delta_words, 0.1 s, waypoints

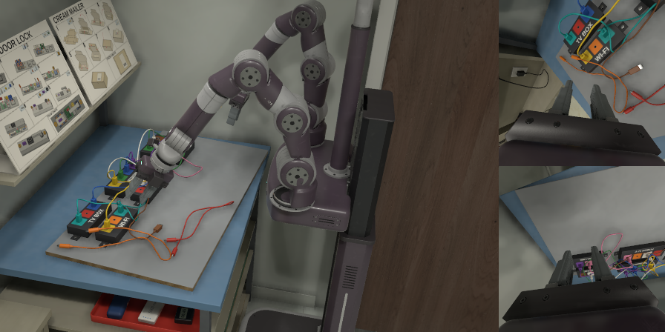R -10 866 1798, -24 97 7, -27 0 -96, 36. L -272 883 1301, -56 83 -3, 79 54 28, 36. Base. Camera 1074, 3 51 86, 100 -6 0

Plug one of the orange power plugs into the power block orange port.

R left 1 L left 13 down 2 near 2 tipaway 4 ccw 8 tipleft 1 B500500500
